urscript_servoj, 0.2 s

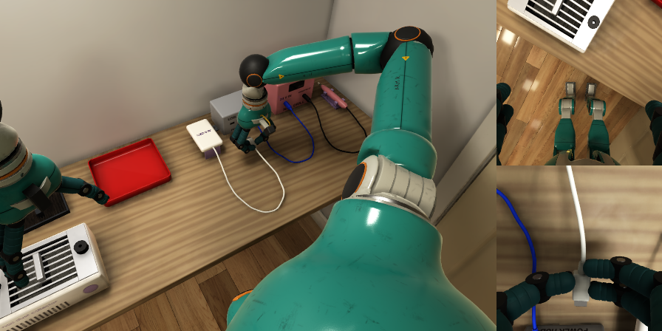R joints 40 100 -30 110 -86 74 142, 410 -445 825, 0 1 -100, 42 91 1, 8, tips 0 -12 128, 12 12 130, -12 15 130. L joints 119 46 -57 100 -74 108 -6, 437 40 1060, 0 0 -100, 0 -100 0, 126, tips 0 75 145, 12 -74 147, -12 -74 147. Torso joints 411. Base. Camera 78 97 1503, 35 -54 -77, -84 -54 0
servoj([0.7066, 1.7410, -0.5245, 1.9196, -1.5010, 1.2895, 2.4837]) # right
rq_move(238) # right
set_thumb([0.000, -0.012, 0.128]) # right
set_index([0.012, 0.012, 0.130]) # right
set_middle([-0.012, 0.015, 0.130]) # right
servoj([2.0728, 0.8071, -1.0020, 1.7462, -1.2969, 1.8808, -0.0978]) # left
rq_move(0) # left
set_thumb([0.000, 0.075, 0.145]) # left
set_index([0.012, -0.074, 0.147]) # left
set_middle([-0.012, -0.074, 0.147]) # left
set_torso([0.411])
set_base([0.000, 0.000, 0.0000])

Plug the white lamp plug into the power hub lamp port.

servoj([0.8262, 1.6043, -0.5409, 1.7422, -1.5597, 1.4174, 2.3789]) # right
rq_move(255) # right
set_thumb([0.000, 0.004, 0.117]) # right
set_index([0.012, 0.000, 0.122]) # right
set_middle([-0.012, -0.001, 0.121]) # right
servoj([2.0727, 0.8081, -1.0015, 1.7482, -1.2961, 1.8807, -0.0967]) # left
